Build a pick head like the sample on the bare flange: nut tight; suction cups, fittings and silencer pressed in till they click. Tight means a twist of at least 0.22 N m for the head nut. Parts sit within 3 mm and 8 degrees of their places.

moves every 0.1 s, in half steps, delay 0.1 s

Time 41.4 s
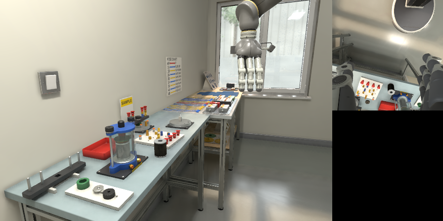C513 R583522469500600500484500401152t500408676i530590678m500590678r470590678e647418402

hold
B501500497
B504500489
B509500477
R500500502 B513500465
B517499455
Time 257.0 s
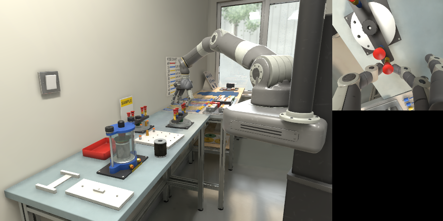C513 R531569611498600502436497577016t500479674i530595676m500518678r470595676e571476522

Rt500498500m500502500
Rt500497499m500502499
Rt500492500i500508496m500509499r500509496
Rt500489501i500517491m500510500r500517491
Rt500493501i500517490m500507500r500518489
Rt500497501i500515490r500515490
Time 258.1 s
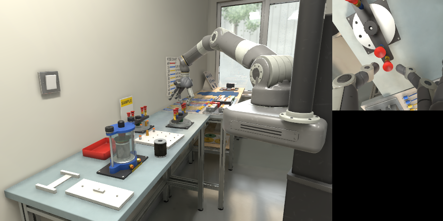C513 R531565610498600502436497577039t500468676i530623658m500530678r470623658e571474521

R471458461497518503500i500501499
R452466436494530507500
R438480418494540509500
R432492410496544509500
R431502406495546511500e498440458
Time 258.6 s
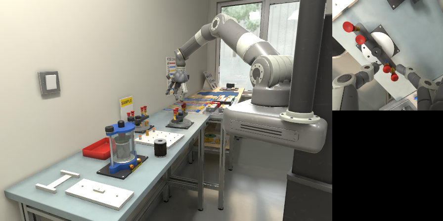C513 R519557595493600500459497591039t500468676i530624657m500530678r470624657e570460514

R429510405495548511500e498448460
R431518406497546512500e488452458
R429524405499546512500
R433528408499546512500
R434534411499544512500
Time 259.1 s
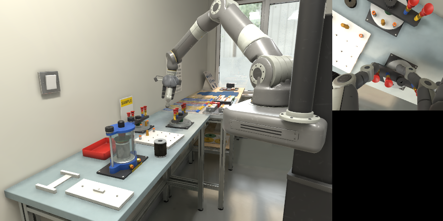C513 R500561569483599504503497600039t500468676i530624657m500530678r470624657e567446501

R438544414501542513500
R437552416503540511500
R448554429502534509500
R462556447502526507500
R477552469501516504500
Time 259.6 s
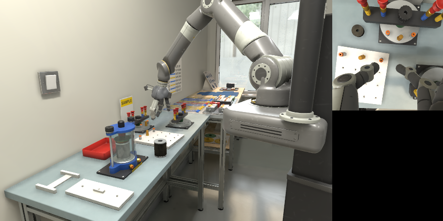C513 R484574548477596512539498592039t500468676i530624657m500530678r470624657e555441491

R487540484501508502500
R497522495
R500508498
hold
R500500500
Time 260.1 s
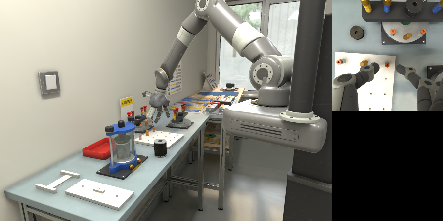C513 R482582545476596515544497590039t500468676i530624657m500530678r470624657e549444490

hold
R500506500t500505500m500496500
R500516500
R500526500m500496500
R500534500t500502499i500500501m500497499
R500532500t500508497i500496504m500487496r500495504
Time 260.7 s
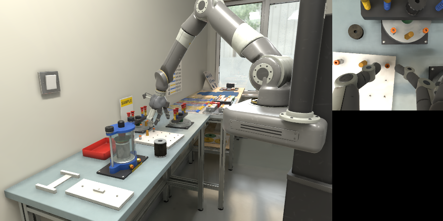C513 R481584545476596514544497590032t500472676i530624657m500527678r470624657e548446491

R500522500t500503499i500499501m500497499r500500499
R500512498t500507499i500495504m500491498r500496503
Rt500497502i500502498m500505503r500503497
R502502500r500503498
Rm500506502
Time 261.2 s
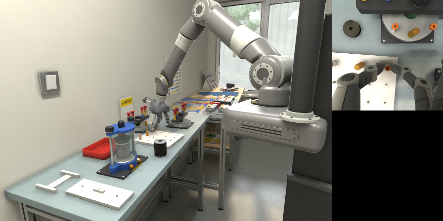C513 R481590545476596514544497590017t500478674i530621660m500518676r470621659e546449493

R500500500
Rt500505500m500495500
Rt500505500m500495500
Rt500505500m500495500
Rt500505500m500495500
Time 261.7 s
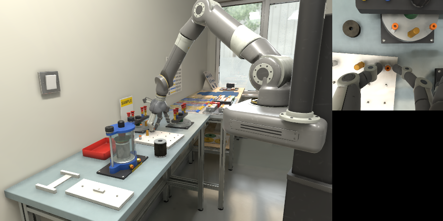C513 R481590545476596515544497590020t500477676i530624657m500520678r470625657e546449493

Rt500505500m500495500
Rt500505500m500495500
Rt500505500m500498500
Rt500502499i500499501m500496498r500498502
R500496500i500494505m500495498r500494505
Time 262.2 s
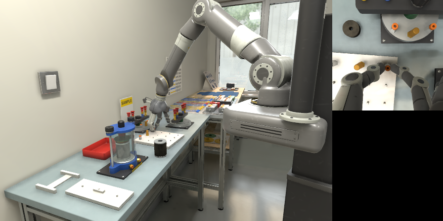C513 R481590545476596515544497590011t500482676i530624657m500516679r470625657e546449493

R500486500i500493506r500494506
R500472500t500502499i500492506r500495505
R502456500t500503499i500492506m500495498r500495504
R505434503r500498502e529466483
R512408511i500496503r500497502
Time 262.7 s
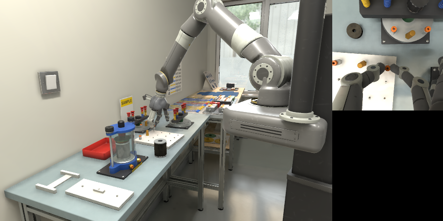C513 R482585545476596515544497590010t500482676i530615664m500515678r470617663e548445490

R527392523r500499501
R541392535498498500500
R557406550
R572424564498498500500
R584446573
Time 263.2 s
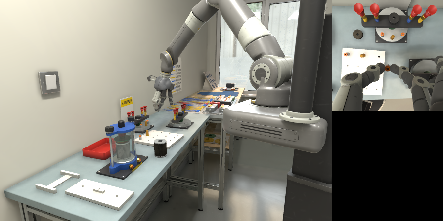C513 R490558552476596515543497590010t500482676i530611667m500515678r470615665e562433484

R591468579498498500500
R593492582500496500500
R593514582
R591534579500498500500e542532552
R586552574e541540558
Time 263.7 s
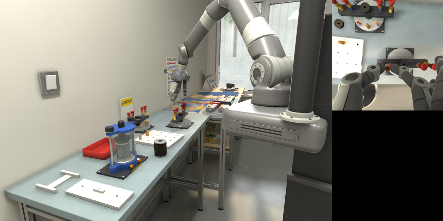C513 R515551574475596514541497591010t500482676i530611667m500515678r470616665e575434491

R578570566500498500500
R566584556
R549590542
R530586526502500499500
R515570512
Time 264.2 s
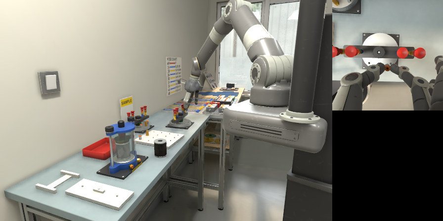C513 R535571590475596512539498592010t500482676i530611667m500515678r470616665e583448507

R505548503
R502526500
R500510500
R500502500500500500500
hold
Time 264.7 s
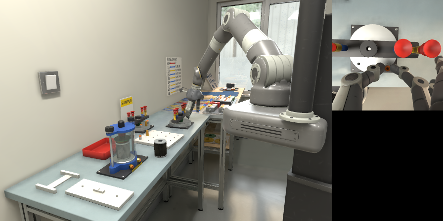C513 R537583592476596513539497592010t500482676i530611667m500515678r470616665e583454512

hold
R500508500502500500500
R500516500
R500518500501500502500
R500514500
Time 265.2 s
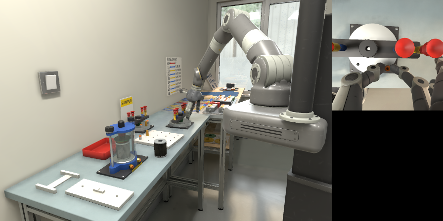C513 R537585592476596514539497592010t500482676i530611667m500515678r470616665e584455513

hold
R498502500
hold
hold
R500500500t500506498m500492498r500501499
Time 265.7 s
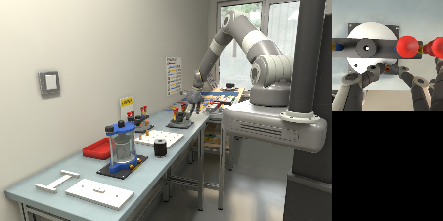C513 R537587592475596514539497592010t500482676i530611667m500515678r470616665e584456514

R500502500t500515494m500478491
R500506500t500525487i500496502m500464480r500499500
R500508500t500530484i500493505m500457473r500498501
R500512498i500492505r500497502
R500518498i500492505r500499501
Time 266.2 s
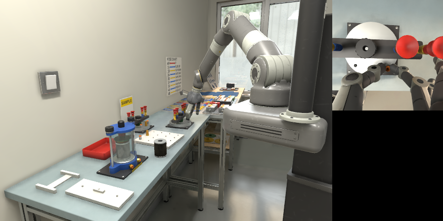C513 R537587593475596514539497592006t500485675i530608669m500514678r470610669e584457514

R500524498
R500528498i500495502r500502499
R501528496
Ri500496501
R500518498i500496502
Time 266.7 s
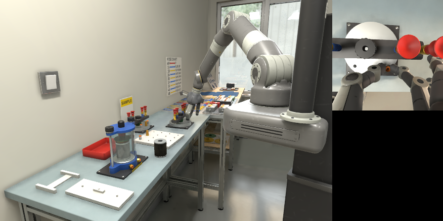C513 R537588592474595515539496592006t500485674i530598675m500514677r470608670e584457514

R500510498
R500504498
R500498498
hold
hold
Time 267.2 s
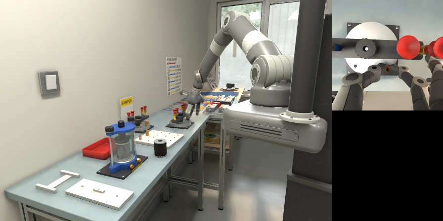C513 R537588592475596515539496592006t500485675i530595676m500514677r470609670e584457514

hold
hold
R502498499
R502496499
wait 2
Rt500515494m500476489
Rt500499500m500499500
Rt500499500m500501500
Rt500498500m500502500
R500498500t500497499m500503499
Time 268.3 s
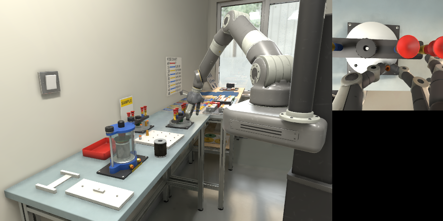C513 R537587592475596514539497592009t500483675i530594677m500515678r470609670e584457514

Rt500494499i500509496m500506499r500505497
Rt500493500i500517491r500509493
Rt500495501i500522486m500504500r500507495
Ri500519487r500505496
Ri500513490r500505496
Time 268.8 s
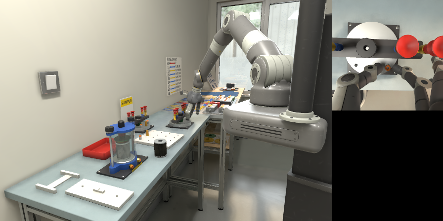C513 R537587592475596514539497592023t500476675i530610669m500522677r470613667e584456514

R500488500i500508494r500505496
R498466500i500503497
R493436494i500503497r500505496
R486410482500502500500r500505496e498448458
R470400465500504500500r500505496e491438446
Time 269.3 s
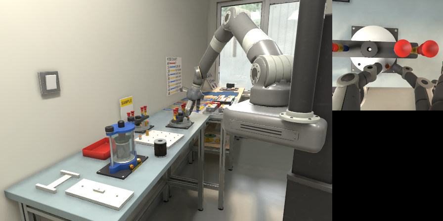C513 R536582592475596514539497592024t500475676i530623659m500523678r470617663e584452511

R450406446498506500500r500505495e477436438
R432426427499508498500e466440433
R421450414499510498500
R415470406498510500500
R413486405498510500500
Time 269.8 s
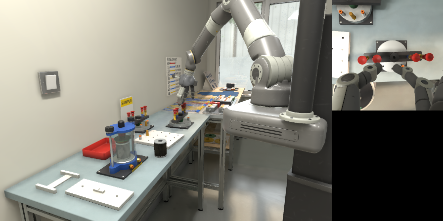C513 R522558576476596516546496589024t500475676i530624657m500523678r470624657e578436493

R413500405498510500500
R411510405498510500500
R413520403498510500500
R415526406500510500500
R416532408500510500500
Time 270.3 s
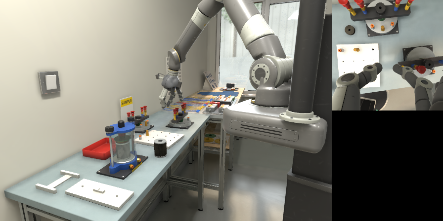C513 R498558550478596517554497584024t500475676i530624657m500523678r470624657e564430479

R414538408500510500500
R418546409500510500500
R422552412500510500500e430524468
R431554422500508500500
R442556438500508500500
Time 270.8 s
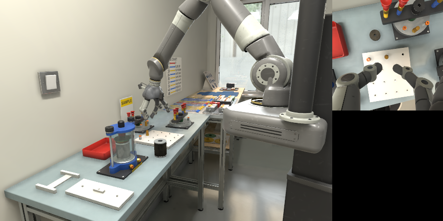C513 R475570525480596519563497578024t500475676i530624657m500523678r470624657e545434469

R460550457
R477538476500502500500
R492524490
hold
hold
